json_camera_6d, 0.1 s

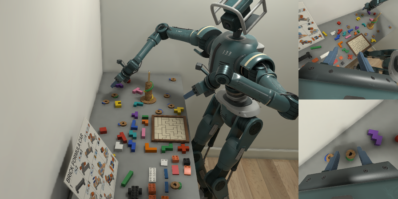R -219 -100 2240, -58 51 64, 47 -43 77, 55. L 187 -25 1533, -52 35 78, 72 -33 62, 62. Base. Camera 1135, 3 -86 -50
{"right": {"position": [-0.219, -0.100, 2.240], "rotation": [-0.669, -0.744, -0.009, 0.468, -0.430, 0.772], "gripper": 0.055}, "left": {"position": [0.187, -0.025, 1.533], "rotation": [-0.470, -0.879, 0.079, 0.717, -0.327, 0.616], "gripper": 0.062}, "base": [0.000, 0.000, 0.000]}

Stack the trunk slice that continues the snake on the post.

{"right": {"position": [-0.224, -0.080, 2.254], "rotation": [-0.609, -0.788, 0.088, 0.600, -0.385, 0.701], "gripper": 0.055}, "left": {"position": [0.188, -0.025, 1.533], "rotation": [-0.469, -0.879, 0.079, 0.717, -0.327, 0.615], "gripper": 0.062}, "base": [0.000, 0.000, 0.000]}
